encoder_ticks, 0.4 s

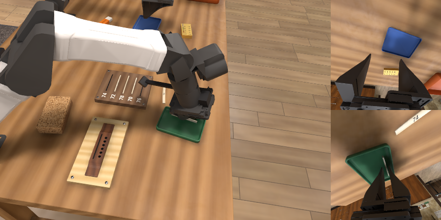R joints 20 48 60 51 91 38, 544 -96 23, 35 12 -93, 27 94 22, 15. L joints 2 24 78 77 91 -1, 400 293 111, 2 2 -100, 4 100 2, 75. Camera 488 -528 563, 1 64 -77, 100 7 7
2276,2594,2729,2626,3078,2478,15,2070,2316,2935,2925,3087,2042,75

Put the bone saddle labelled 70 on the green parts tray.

2276,2597,2709,2644,3078,2478,15,2070,2316,2935,2925,3087,2042,75
